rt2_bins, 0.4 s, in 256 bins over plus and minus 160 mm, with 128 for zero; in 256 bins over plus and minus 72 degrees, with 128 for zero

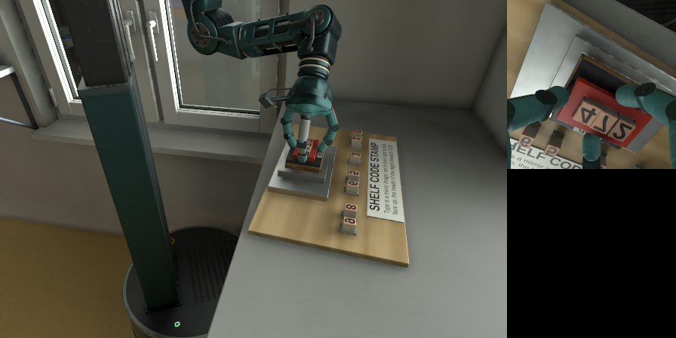R 279 -295 80, 0 0 -100, 54 84 0, 51, tips 0 -33 152, 30 17 152, -30 17 152. Base. Camera 4 -868 463, 22 79 -57, 96 -27 -1

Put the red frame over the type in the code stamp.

0 127 128 138 128 128 134 158 128 124 129 133 130 129 123 131 129 128 128 128
